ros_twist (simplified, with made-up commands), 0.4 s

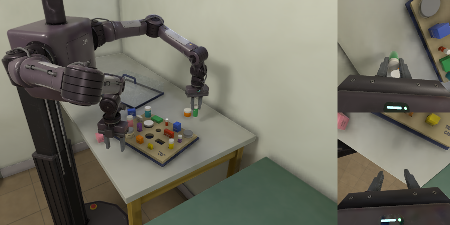R 287 -89 102, 0 0 -100, 100 2 0, 53. L 556 335 100, 1 0 -100, -90 -44 -1, 26. Base. Camera 694 -855 771, -20 84 -51, 97 24 2

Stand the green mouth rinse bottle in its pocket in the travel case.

right_twist: {linear: {x: -0.001, y: 0.000, z: 0.000}, angular: {x: 0.00, y: 0.00, z: 0.00}}
right_gripper: {position: 0.053}
left_twist: {linear: {x: -0.155, y: -0.149, z: 0.076}, angular: {x: -0.01, y: 0.00, z: 0.12}}
left_gripper: {position: 0.022}
cmd_vel: {linear: {x: 0.000, y: 0.000}, angular: {z: 0.000}}
